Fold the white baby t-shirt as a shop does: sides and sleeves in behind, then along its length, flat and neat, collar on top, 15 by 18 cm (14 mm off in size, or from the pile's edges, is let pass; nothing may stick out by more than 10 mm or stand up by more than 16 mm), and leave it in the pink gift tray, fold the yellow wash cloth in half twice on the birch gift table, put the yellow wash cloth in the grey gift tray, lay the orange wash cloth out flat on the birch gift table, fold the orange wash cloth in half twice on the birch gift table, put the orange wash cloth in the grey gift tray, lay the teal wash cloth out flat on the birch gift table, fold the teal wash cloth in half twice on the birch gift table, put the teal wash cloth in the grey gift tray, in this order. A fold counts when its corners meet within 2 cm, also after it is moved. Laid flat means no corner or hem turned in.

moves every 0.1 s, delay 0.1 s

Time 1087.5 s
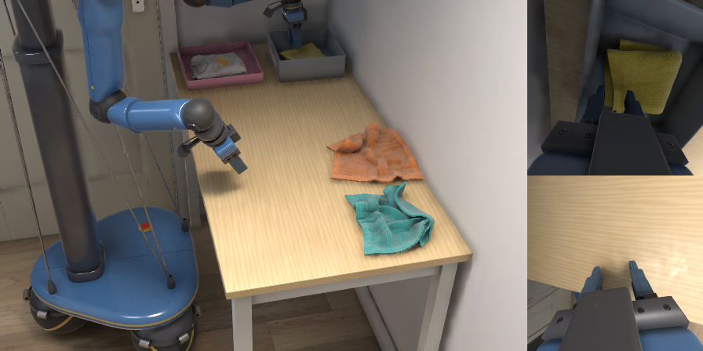C537 R484756608534585539546521414050e402726632 L531762787511599498525495403038e451701756

L504494500504497500500
L503496499504498500500
L503498498504498501500
L504498498504498501500
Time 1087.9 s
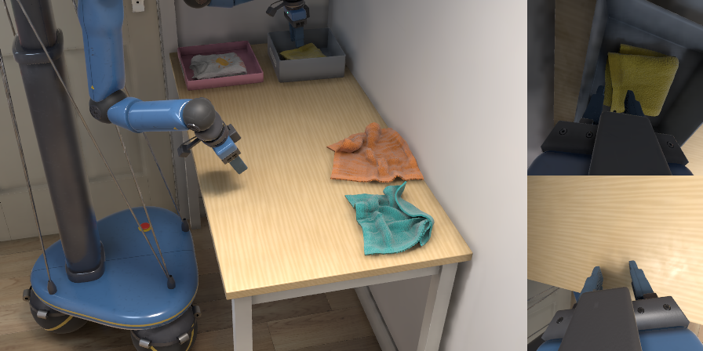C537 R484756608534585539546521414050e402726632 L532759787510599504528501404038e452700755

L505498497504498501500
L505498496503498501500
L504499497503498501500
L504499497503499500500
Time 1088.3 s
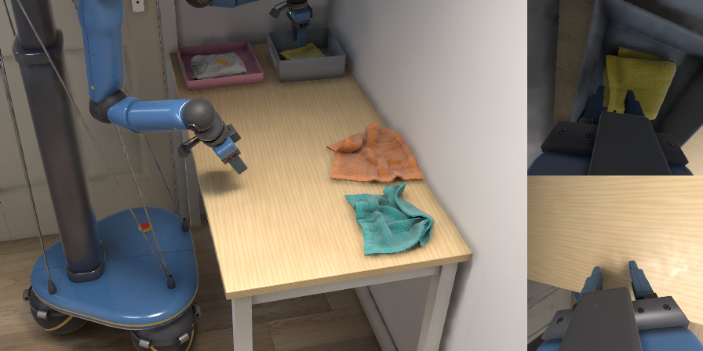C537 R484756608534585539546521414050e402726632 L535758786508599510532507405038e455699752

L503499497503499500500
L502499498
hold
hold
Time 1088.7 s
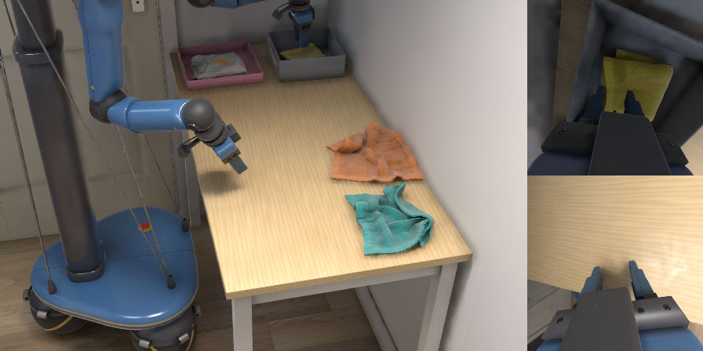C537 R484756608534585539546521414050e402726632 L536758785508599514533510406038e455699751

hold
L496501500500500501497
L491502500499500501500
L487505500497501502500
L486507499496501503500
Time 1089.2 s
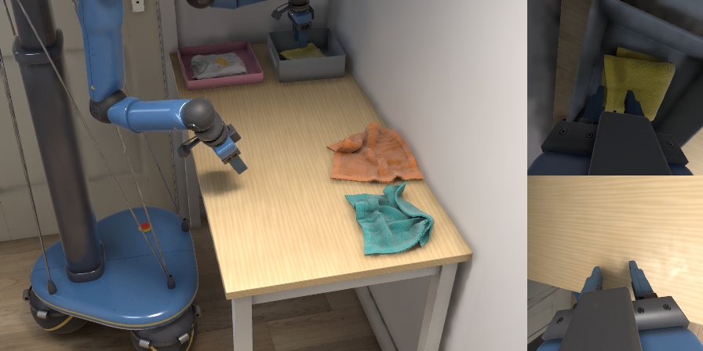C537 R484756608534585539546521414050e402726632 L534759785507599513533510406038e454700751

L488510499495501503500
L491512500496501503500
L495513500497500502500
L498512500
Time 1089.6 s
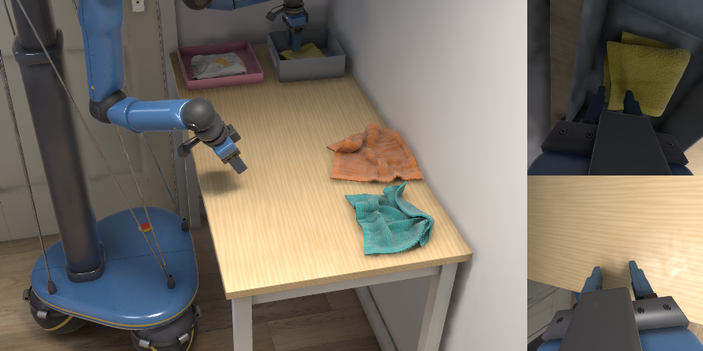C537 R484756608534585539546521414050e402726632 L529763785503600507531505405035e452701753

L500511500500500500497
L500508500
L500504500
hold
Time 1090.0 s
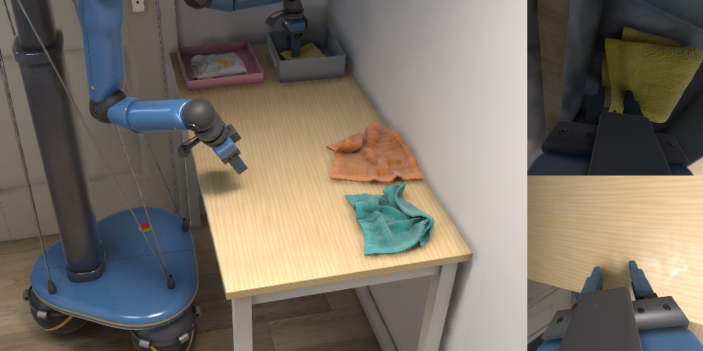C537 R484756608534585539546521414050e402726632 L529768785502600506531505405035e453700753

hold
hold
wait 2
L500500499500500500497
L500500498500500500508
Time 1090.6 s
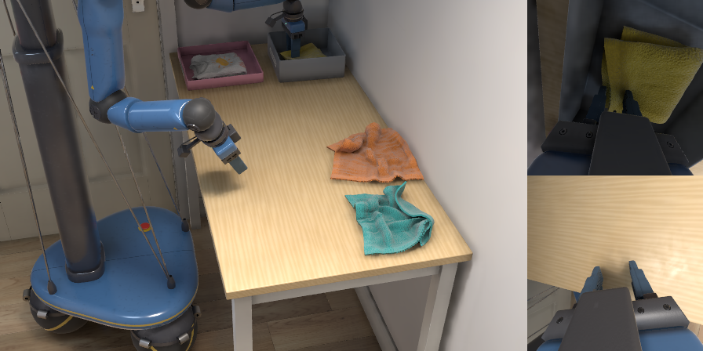C537 R484756608534585539546521414050e402726632 L529768785502600505531504405029e453700753

L501501498500500500497
L501501498
L501500498
L500500498500500500508
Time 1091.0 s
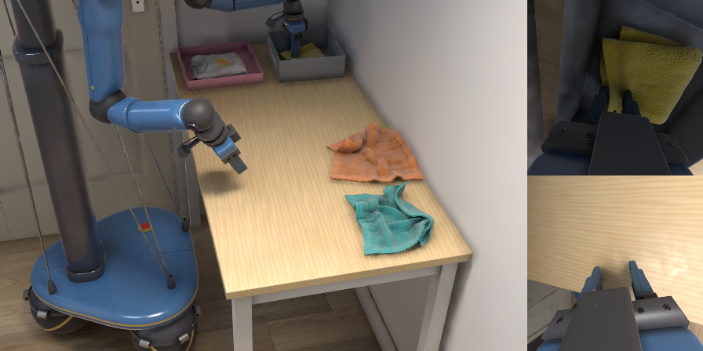C537 R484756608534585539546521414050e402726632 L529768784502600505531504405026e453700753

L500500498500500500497
L501500498
L501500498
L501500498500500500508
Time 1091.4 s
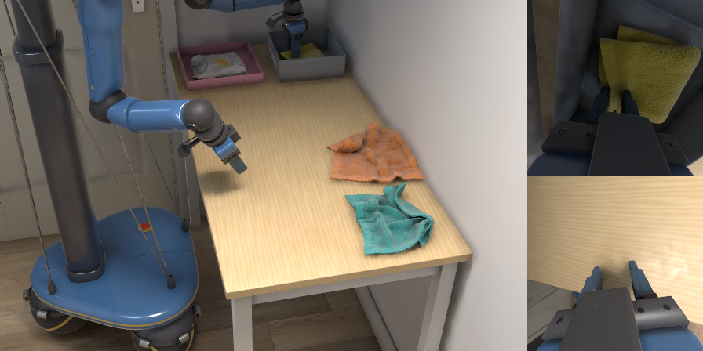C537 R484756608534585539546521414050e402726632 L529768783502600505531504405027e453700753

L501501498500500500497
L501501498
L500500498
L500500499501500500497
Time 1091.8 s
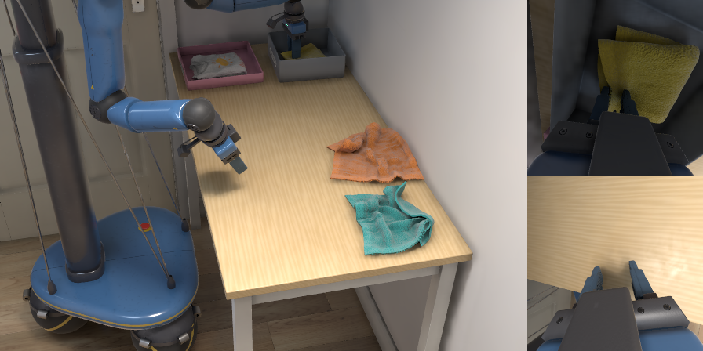C537 R484756608534585539546521414050e402726632 L529768782502600505531504405020e453700752

hold
L500500500500500500497
hold
L500501501500500500497
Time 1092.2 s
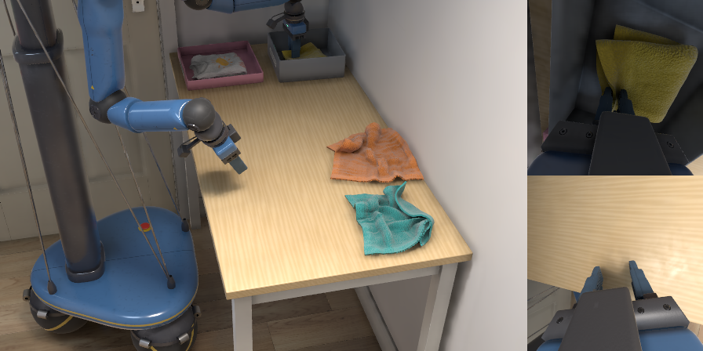C537 R484756608534585539546521414050e402726632 L529768782502600506531505405015e453701752

hold
L500500500500500500497
hold
L499501500500500500497
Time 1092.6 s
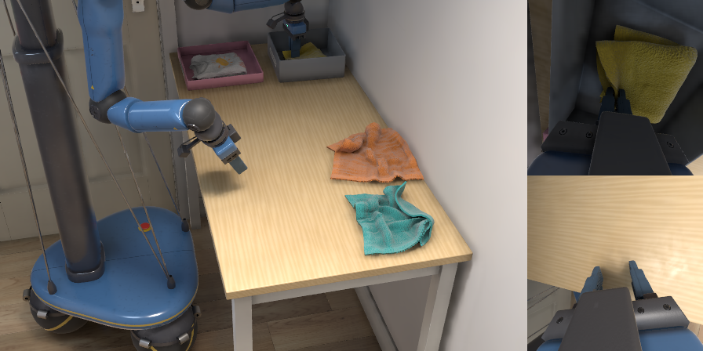C537 R484756608534585539546521414050e402726632 L530768782502600506531505405009e453700752

hold
hold
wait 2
L500499501500500500507
L501496501
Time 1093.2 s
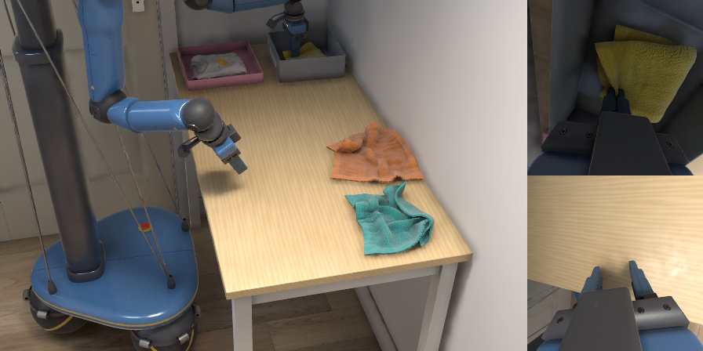C537 R484756608534585539546521414050e402726632 L529768782503600506531505405006e453701752

L502495501
L503494502
L504495502
L504497502
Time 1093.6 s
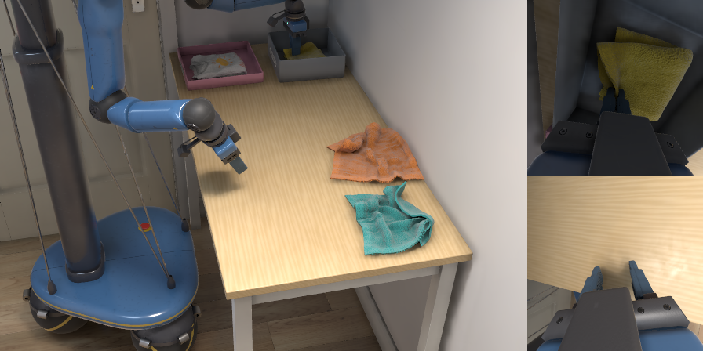C537 R484756608534585539546521414050e402726632 L530766782503600506531505405006e454700752

L503499502
L502499501
L501499501
hold
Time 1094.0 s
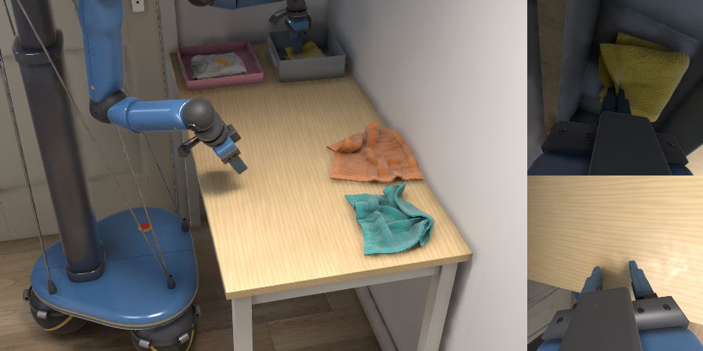C537 R484756608534585539546521414050e402726632 L532766783503600506531505405006e455698753

hold
hold
L500501499
L500502500
L501503500
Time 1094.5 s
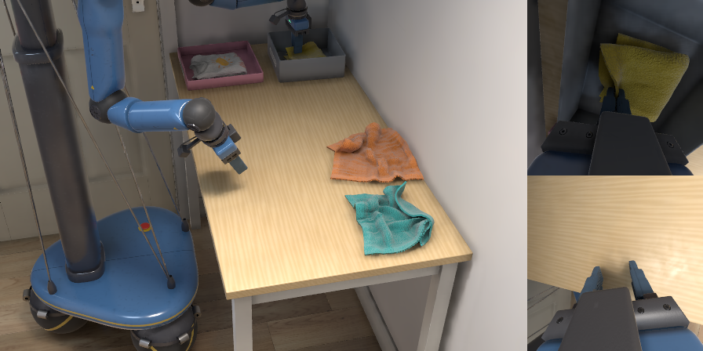C537 R484756608534585539546521414050e402726632 L532766783503600506531505405006e455698753

L501503500
hold
hold
hold
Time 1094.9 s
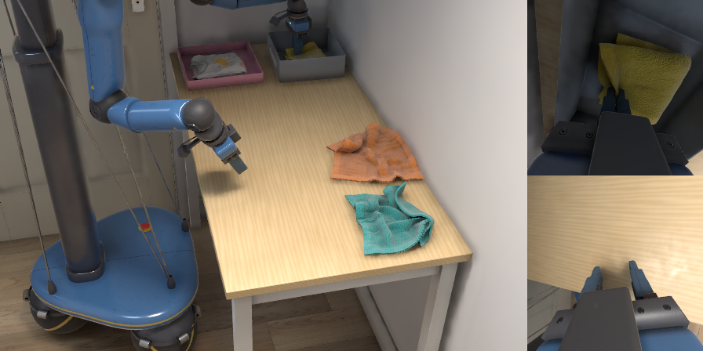C537 R484756608534585539546521414050e402726632 L532767783503600506531505405006e456698753

L499500500500500500510
L500500500500500500509
L500500500
hold
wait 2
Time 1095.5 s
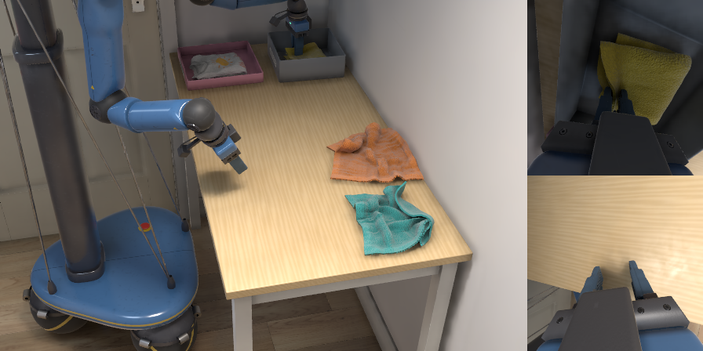C537 R484756608534585539546521414050e402726632 L532767783503600506531505405015e456698753

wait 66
L500500500500500500497
hold
hold
hold
hold
L500499500500500500497
hold
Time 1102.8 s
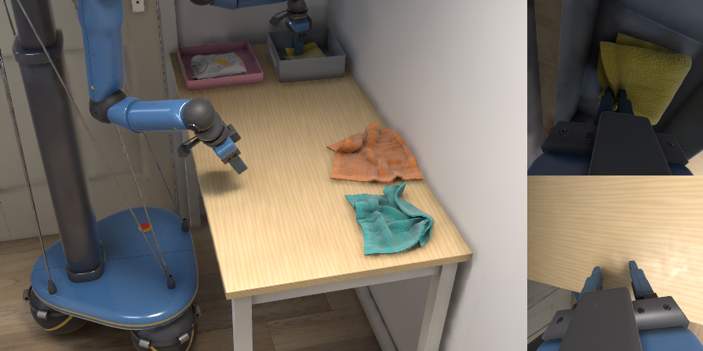C537 R484756608534585539546521414050e402726632 L532767783503600506531505405012e456698753

L500500500500500500497
hold
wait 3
L499499501500500500516
L499499503
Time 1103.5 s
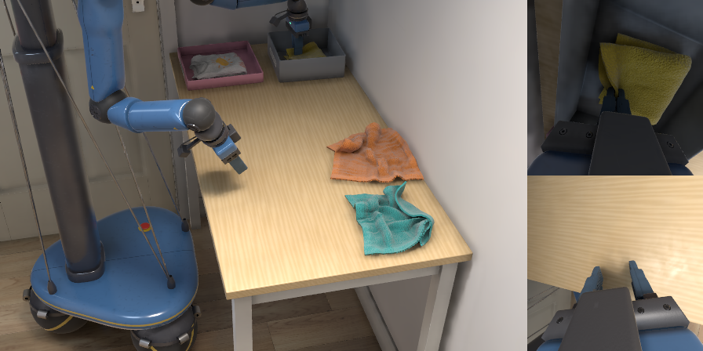C537 R484756608534585539546521414050e402726632 L532767783502600506531505405006e456697753

L499500504
L499500503
L499499502
hold
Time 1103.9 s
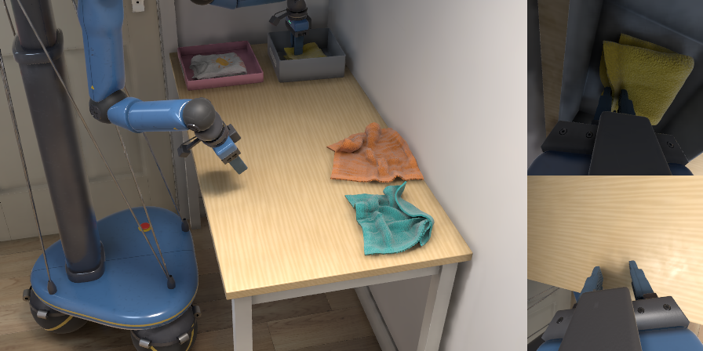C537 R484756608534585539546521414050e402726632 L532767784502600506531505405022e456697754

hold
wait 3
L500500499500500500497
L500500498
L500500498
